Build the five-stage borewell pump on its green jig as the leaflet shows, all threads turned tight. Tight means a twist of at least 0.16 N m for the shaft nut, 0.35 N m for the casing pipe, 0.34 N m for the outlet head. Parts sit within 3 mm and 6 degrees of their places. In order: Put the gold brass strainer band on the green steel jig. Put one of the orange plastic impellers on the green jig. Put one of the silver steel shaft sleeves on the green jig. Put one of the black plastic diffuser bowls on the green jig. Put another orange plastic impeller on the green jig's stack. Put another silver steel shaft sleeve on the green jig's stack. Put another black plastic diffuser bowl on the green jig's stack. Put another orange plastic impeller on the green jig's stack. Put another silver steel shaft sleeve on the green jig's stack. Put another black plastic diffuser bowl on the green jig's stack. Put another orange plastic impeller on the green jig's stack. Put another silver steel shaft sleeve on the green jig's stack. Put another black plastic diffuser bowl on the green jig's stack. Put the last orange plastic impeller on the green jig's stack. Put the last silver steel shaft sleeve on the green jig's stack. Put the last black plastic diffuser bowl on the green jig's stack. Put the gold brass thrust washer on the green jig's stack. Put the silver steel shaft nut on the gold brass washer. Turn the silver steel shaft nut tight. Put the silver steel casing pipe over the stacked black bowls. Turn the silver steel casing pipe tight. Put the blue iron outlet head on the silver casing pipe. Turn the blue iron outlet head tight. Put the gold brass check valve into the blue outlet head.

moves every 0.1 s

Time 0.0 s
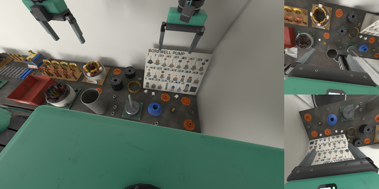C560 R535563340500600500402500518110e581466270 L424559351500600501598500482110e361503283

R501499499 L501499499
R501497499 L501496498
R501491498e499492502 L501490498e501491501
R501483498e499483502 L501482498e501482502
R501476498e500478502 L501476498e501476502
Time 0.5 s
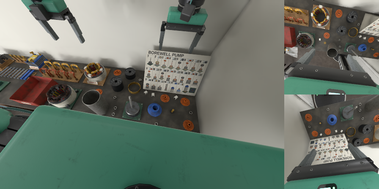C560 R535563340500600500402500518110e581467270 L424559351500600501598500482110e361504282

R501472498e501478501 L501472498e502475501
R501473499e501479501 L501473499e502476501
R501476499e500480502 L501475499e502477502
R501479499e500480503 L501478499e501479502
R501479499e499480503 L501478499e501479502
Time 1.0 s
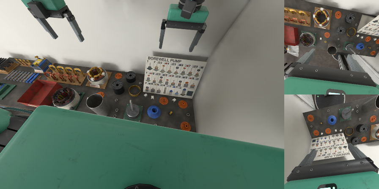C560 R535561340500600500402500518110e581467269 L424557351500600501598500482110e361504282

R501480498e499480502 L501479499e501479502
R501483498e499481504 L501483498e500480502
R501490498e498486505 L501490498e500486503
hold
hold
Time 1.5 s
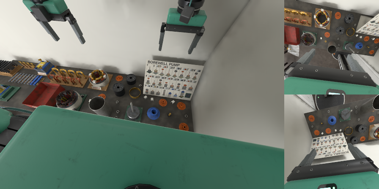C560 R535564340500600500402500518110e581466270 L424559351500600501598500482110e361503283

hold
hold
hold
B499503499
B497509498
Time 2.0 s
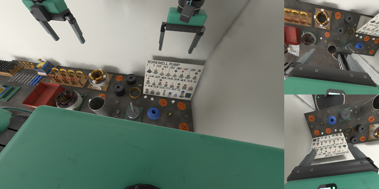C560 R535563340500600500402500518110e580466270 L424559351500600501598500482110e361503283

B495517495
B492526493
B489534491
B487541489
B485548487
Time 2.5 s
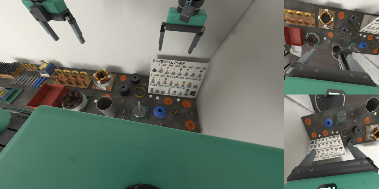C560 R534563340500600500402500518110e583466271 L424559351500600501598500482110e363503282

B484553485
B482558484
B481562483
B480565483
B480567482
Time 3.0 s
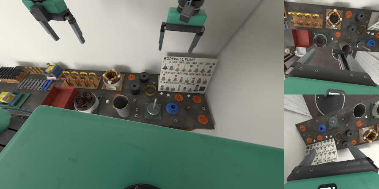C560 R534563340500600500402500518110e584466271 L424559351500600501598500482110e364503282

B480568481
B480569481
B480567482
B480563483
B481560484
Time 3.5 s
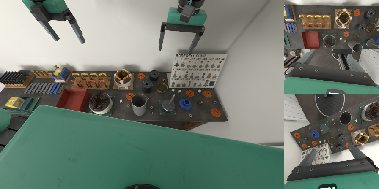C560 R535563340500600500402500518110e585466271 L425559351500600501598500482110e365503282

B483556485
B485550486
B486544488
B488537490
B491529492
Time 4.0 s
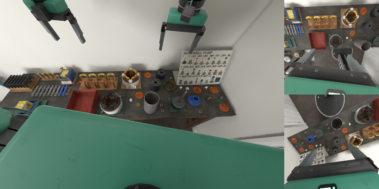C560 R535563340500600500402500518110e584466271 L425559351500600501598500482110e364503283

B494522494
B496513496
hold
hold
hold
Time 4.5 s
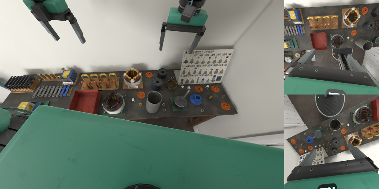C560 R535563340500600500402500518110e582466270 L425559351500600501598500482110e362503283

hold
hold
hold
hold
hold
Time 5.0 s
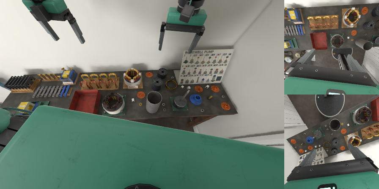C560 R535563340500600500402500518110e581466270 L424559351500600501598500482110e361503282

hold
hold
hold
R499500499500500501500
R494502500500501504500
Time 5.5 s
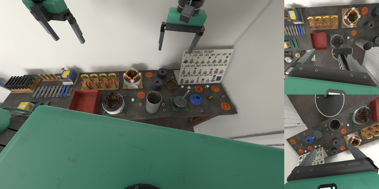C560 R534563340499600500402499518110e581466270 L424559351500600501598500482110e361503283

R487506502499503510500e508507510
R478509506499506517500e513512516
R470510510498510524500e520517521
R464508515498514529500e526522525
R462506523497519534500e531529528
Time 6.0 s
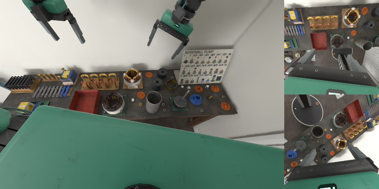C560 R519568346461592501414463535110e589473278 L424559351500600501598500482110e361503283

R466503532496525536500e535535529
R476500541495531536500e538541529
R490501551493537536500e540546527
R508508559490542534500e541552525
R528519561487545529500e541555521
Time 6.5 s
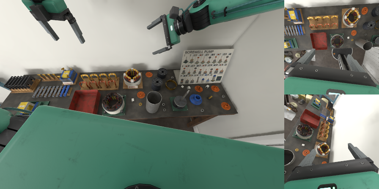C560 R513571372423555531485436576110e608494292 L424559351500600501598500482110e361503282

R546533559484548524500e540557516
R561548551480549519500e538558511
R569561536477546515500e535556506
R572569521476543511500e531553502
R573578505473541507500e528551498
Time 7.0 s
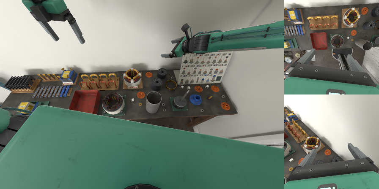C560 R545600392450557565565474572110e626521296 L424559351500600501598500482110e361503282

R566576491474535504500e523543495
R554565483477528503500e517535495
R541553479481521502500e513527495
R529539480485515501500e509521496
R518524485490510500500e504511498
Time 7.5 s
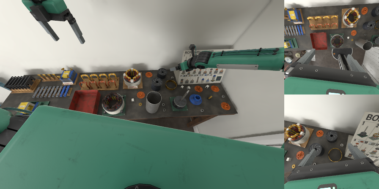C560 R568629384473577557590499544110e636539292 L424559351500600501598500482110e360503282

R509511492495505500500e500505501
Re498500502
hold
hold
hold
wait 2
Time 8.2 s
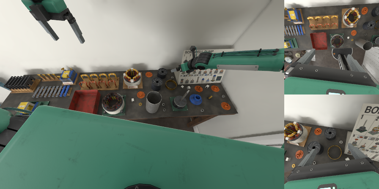C560 R569631383474579556591500542110e636539292 L424559351500600501598500482110e361503282

R500498498
hold
R500498498
hold
hold
R500514499e503522501
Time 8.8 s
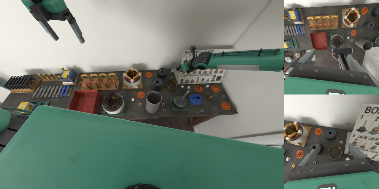C560 R569630383474579556591500542110e637539292 L424559351500600501598500482110e361503282

R500530499e502534503
R501545498e498538507
R500549499e494538508
R500552498
R500550497
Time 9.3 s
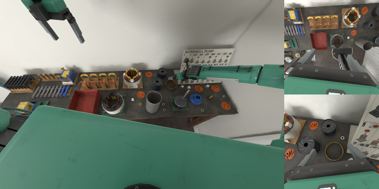C560 R569654383474579556591500542110e636558294 L424558351500600501598500482110e361503282

R500538499
R501532498
R500520499
R500511499
R500505499
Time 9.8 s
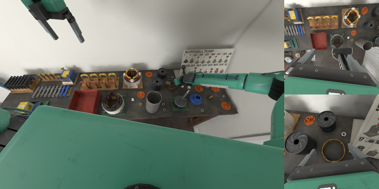C560 R569667383474579556591500542110e633569296 L424558351500600501598500482110e361503282

hold
R501500498
hold
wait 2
R500500499
R500503499
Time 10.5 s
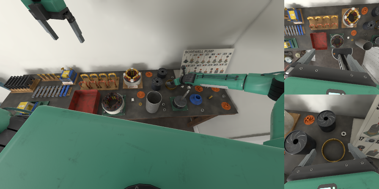C560 R569668383474579556591500541110e633569296 L424558351500600501598500482110e361503282

R500505499
R500505500
R500504500
R500505500
R500505499
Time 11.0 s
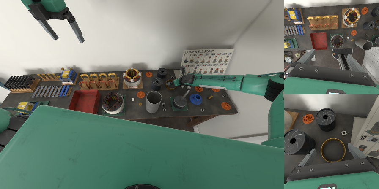C560 R569670383474579556591500542110e632572296 L424558351500600501598500482110e361503282

R499505499
R499505499
R500505500
R500505500
R500504500
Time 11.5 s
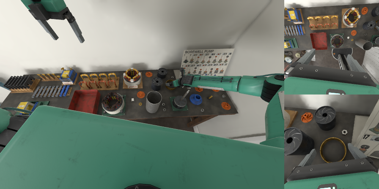C560 R569674384474579556591500541110e631574297 L424558351500600501598500482110e361503282

R500504500
R500505500
R500505499
R500505499
R501505499
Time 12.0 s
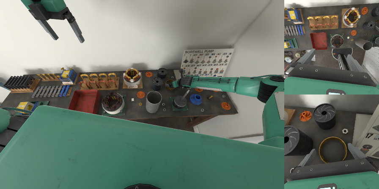C560 R569677384474579556591500541110e630576297 L424558351500600501598500482110e361503282

R501505499
R500505499
R500505498
R500505498
R500504499
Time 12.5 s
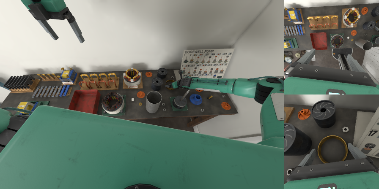C560 R569680384474579556591500541110e629578297 L424558351500600501598500482110e361503282

R500503499
hold
hold
hold
R500499499500500500485
hold
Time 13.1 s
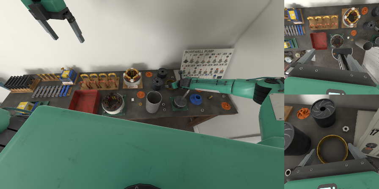C560 R569681384474579556591500541107e629579297 L424558351500600501598500482110e361503282

hold
hold
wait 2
R501485497
R501470494
R503457488500502500500
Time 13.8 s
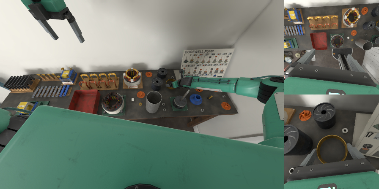C560 R569675383474579556591500541103e631575296 L424558351500600501598500482110e361503282

R503452481500505500500
R504449477500507500500e523479479
R504450475500507500500e522479478
R504451475500506500500e519480479
R504451475500506500500e518478479
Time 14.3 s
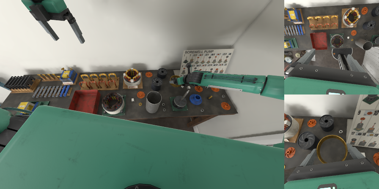C560 R571650372481579558595500531103e643564285 L424559351500600501598500482110e361503282

R504451475500507500500
R504451474500507501500
R504451473500506501500
R505453470500506500500
R506460464500507500500
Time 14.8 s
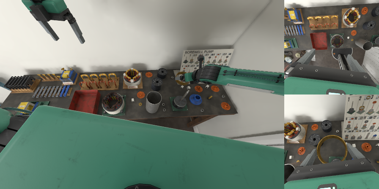C560 R573625358488579560598500520102e651553273 L424559351500600501598500482110e361503282

R506468458500507500504
R507485454500506500500
R507500456500506500500
R505513468
R503519481499503500500
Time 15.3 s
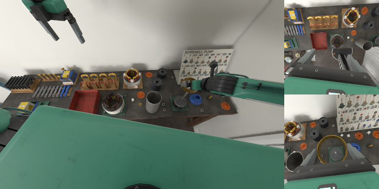C560 R576619339494578562600500510102e657553259 L424559351500600501598500482110e361503283

R501518491
R500511497
R500505499
hold
hold
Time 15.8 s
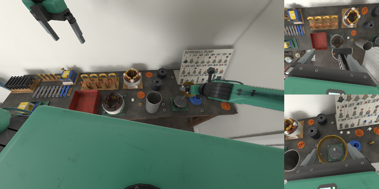C560 R577626336495579561600500508102e657556259 L424559351500600501598500482110e361503282

hold
R504509501e500500501
R508521502
R506533501
R502540500501500500500
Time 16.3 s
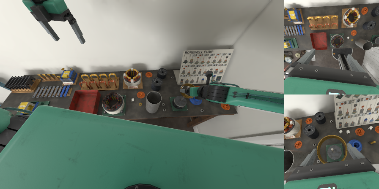C560 R579634337495579561600500508102e657559259 L424559351500600501598500482110e361503283

R500543498
R500543498
R500540498
R500536498
R500529499
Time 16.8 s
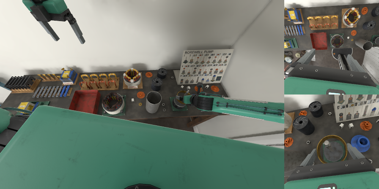C560 R579656336495579561600500508102e654571263 L424559351500600501598500482110e361503283

R500523499
R500514499e497505506
R500507499
R499503499
R500501498
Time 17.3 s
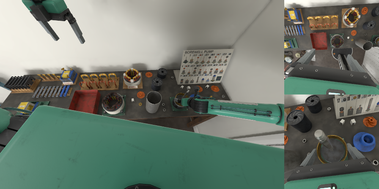C560 R579664337495579561600500508102e653574265 L424559351500600501598500482110e361503282

hold
hold
hold
R500500499
R500502499
R500503499
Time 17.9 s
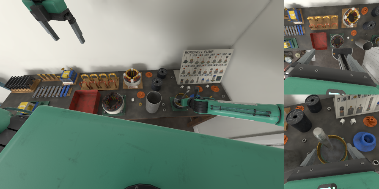C560 R579665336495579561600500508102e653574265 L424559351500600501598500482110e361503283

R500504499
R500505499
R500505499
R500505499
R500504499
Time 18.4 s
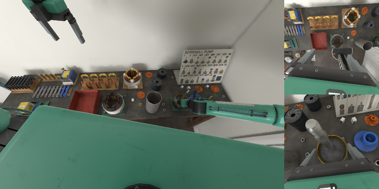C560 R579668336495579562600500508102e652576266 L424559351500600501598500482110e361503283

hold
hold
hold
R500507499
R500515499
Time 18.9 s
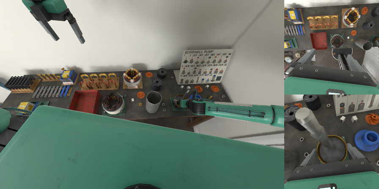C560 R579671337495579561600500508102e652577266 L424559351500600501598500482110e361503283

R500517499
R500513498
R500509498
R500505498
R500502498
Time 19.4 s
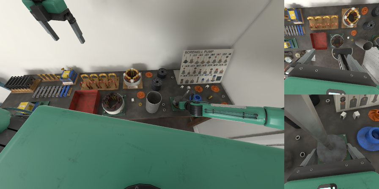C560 R579676336495579562600500508102e650581267 L424559351500600501598500482110e361503282

hold
hold
hold
R500499498500500500510
hold
R500499499
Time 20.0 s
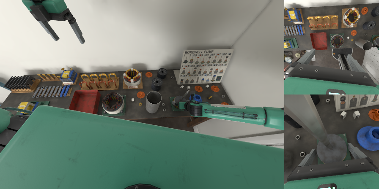C560 R579677336495579562600500508110e650582267 L424559351500600501598500482110e361503283

hold
R500492500
R500480500
R501465499
R500454499
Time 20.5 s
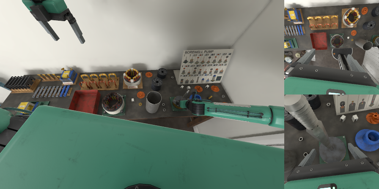C560 R579671336495579562600500508110e652577265 L424559351500600501598500482110e361503282

R500448499500501500500
R500447500e508470494
R500447500
R500446500500501500500
R503447501500501500460
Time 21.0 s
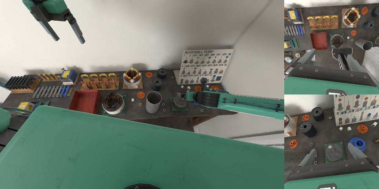C560 R579641336496579562600500507110e656563261 L424559351500600501598500482110e361503283

R507447504500501500460
R516463511499501500460
R528488520499501500461
R536510526
R538524526498501500500
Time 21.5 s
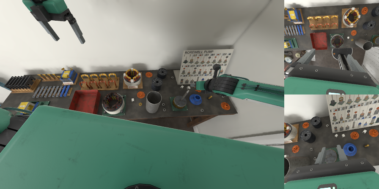C560 R588627343497579561600500505038e659555254 L424559351500600501598500482110e361503283

R537530525
R535531525498501500500e498502509
R534530524498501499500
R534530524497501499500
R534531524
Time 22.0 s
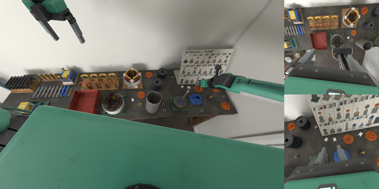C560 R606643357498582557600500504038e657557259 L424559351500600501598500482110e361503283

R535531524498501500500
R535531524498501500500
R534530524498501500500
R532531522498500499500
R528531519498500499500
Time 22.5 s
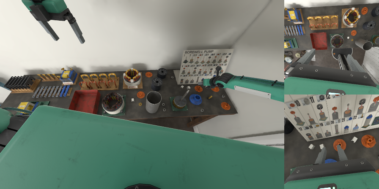C560 R626661371498585553600500503038e652561270 L424559351500600501598500482110e360503282

R520530514498501500500
R513526508
R507521503
R502512500500500499500
R500506499
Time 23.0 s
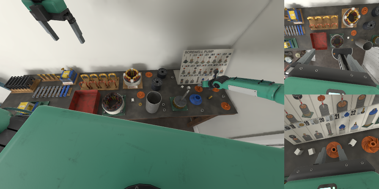C560 R633674376499586552600500502038e648567277 L424559351500600501598500482110e360503282

R499502499
R499501499
hold
hold
hold
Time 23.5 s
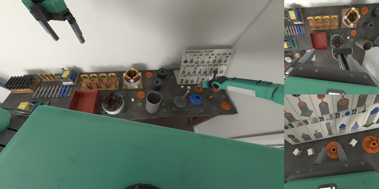C560 R633675376499586552600500502038e647568278 L424559351500600501598500482110e360503282

R501507500500505500500
R503515501500509500500
R502518500500507500500
R502515500500505500500e492510509
R500510500
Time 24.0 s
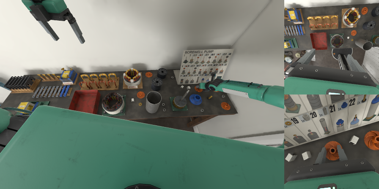C560 R634683377504586551600500492038e645573280 L424559351500600501598500482110e360503282

R500506499
hold
hold
R500499499500500500472
hold
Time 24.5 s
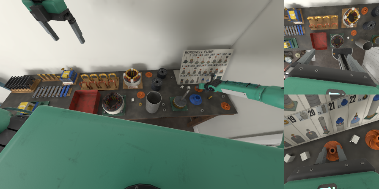C560 R634684376504586551600500491024e644574281 L424559351500600501598500482110e360503282

hold
hold
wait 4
R497486497
R493473494
R485463488500499500500
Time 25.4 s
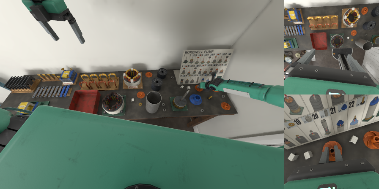C560 R633680376504586551600500491019e646570278 L424559351500600501598500482110e360503282

R476460482500498500500
R471458479500497500500
R468461477500497500500
R467463477500497500500
R467463477500497501500
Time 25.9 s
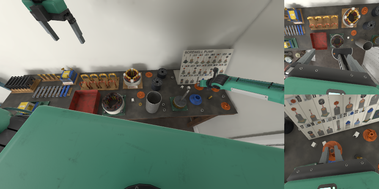C560 R618658365503586552600499496019e654561267 L424559351500600501598500482110e360503282

R468463477500496501500
R468463476
R467462476500497500500
R467463477499497500500e503485494 Le502499503
R468463477499497500500e502485495
